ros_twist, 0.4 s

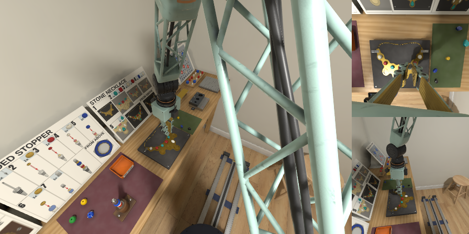R 420 536 75, 1 3 -100, 99 -13 1, 13. Camera 47 251 730, 56 34 -75, 52 -85 0

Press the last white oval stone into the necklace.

twist: {linear: {x: -0.137, y: -0.101, z: -0.028}, angular: {x: 0.02, y: 0.00, z: 0.30}}
gripper: {position: 0.000}
